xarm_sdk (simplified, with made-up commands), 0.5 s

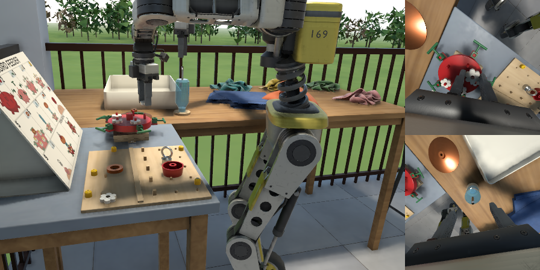R 368 -258 1047, 0 0 -100, 0 -100 0, 76. L 439 50 922, -1 0 -100, -65 76 0, 32. Base. Camera 157 1058 1163, 9 -94 -32, -99 -10 3
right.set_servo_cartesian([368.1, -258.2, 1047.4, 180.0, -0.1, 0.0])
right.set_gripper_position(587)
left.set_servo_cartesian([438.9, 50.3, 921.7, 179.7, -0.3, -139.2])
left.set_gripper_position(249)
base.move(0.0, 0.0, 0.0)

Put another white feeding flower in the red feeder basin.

right.set_servo_cartesian([368.2, -258.0, 1047.2, 180.0, 0.0, 0.0])
left.set_servo_cartesian([445.1, 38.1, 897.0, 180.0, -0.1, -142.7])
left.set_gripper_position(0)
base.move(-0.1, 0.0, 0.0)
